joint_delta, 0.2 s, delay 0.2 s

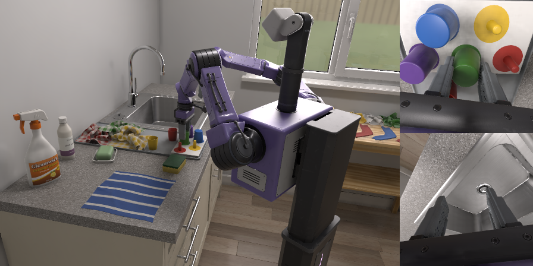R joints 109 41 85 80 56 107 -167, 628 -237 1073, 29 -5 -95, 16 99 0, 60. L joints 144 -11 26 88 9 -65 73, 507 23 967, 0 0 -100, -39 92 0, 39. Torso joints 716. Base. Camera -428 911 1555, 63 -66 -41, -71 -70 4

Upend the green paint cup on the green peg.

R499499500498500499499500 L492497497499497508497497 B500500500
